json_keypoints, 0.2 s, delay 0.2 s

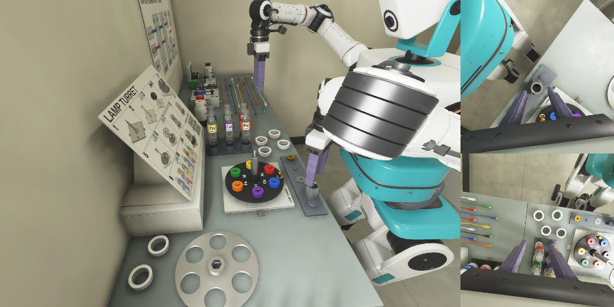R 417 -314 247, 0 0 -100, -15 99 0, 60. L 259 60 96, 1 -1 -100, 59 81 0, 54. Base. Camera 452 576 547, 9 -81 -58, -100 -7 -5
{"right": {"points": [417.2, -313.6, 366.8, 423.3, -353.6, 246.9, 411.3, -274.4, 246.6]}, "left": {"points": [258.0, 60.3, 215.7, 280.9, 89.6, 95.7, 237.0, 29.7, 95.7]}, "base": [0.0, 0.0, 0.000]}

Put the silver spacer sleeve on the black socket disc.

{"right": {"points": [417.3, -313.7, 366.7, 423.5, -353.8, 246.8, 411.4, -274.6, 246.5]}, "left": {"points": [256.9, 60.6, 212.7, 279.1, 90.3, 92.7, 235.2, 30.4, 92.7]}, "base": [-0.2, 0.1, 0.000]}
